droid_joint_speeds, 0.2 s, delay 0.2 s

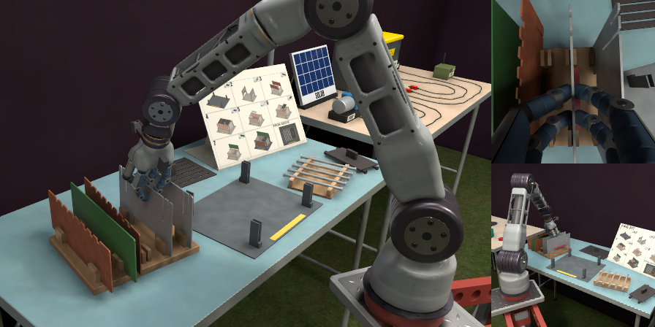R joints 39 24 106 -21 35 140, 747 -410 137, 10 -33 -94, -96 -28 0, 0, tips 18 -6 145, 18 6 146, -18 6 146, -18 -6 146. Torso joints 293. Base. Camera 972 585 681, -39 -82 -42, -91 41 6

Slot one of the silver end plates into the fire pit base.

[0.00, -0.12, -0.10, 0.10, 0.21, -0.13, 1.00, 0.000, 0.000, 0.000, 0.000, 0.000, 0.000, 0.000, 0.000, 0.000, 0.000, 0.000, 0.000, 0.000, 0.000, 0.000, 0.00]
